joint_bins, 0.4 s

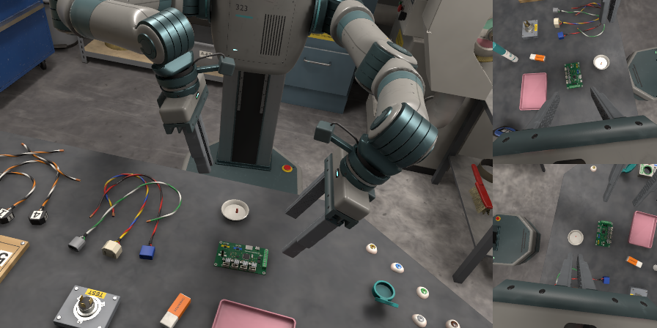R joints 102 24 -87 75 -73 87 -33, 702 -68 132, 2 27 -96, 100 -6 0, 11. L joints 95 9 -72 26 100 -96 -74, 821 110 109, -3 -42 -91, -100 6 0, 78. Torso joints 518. Camera 1277 13 648, -75 0 -66, -8 99 10

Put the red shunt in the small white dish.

128 128 128 128 128 128 128 23 128 128 128 128 128 128 128 155 128
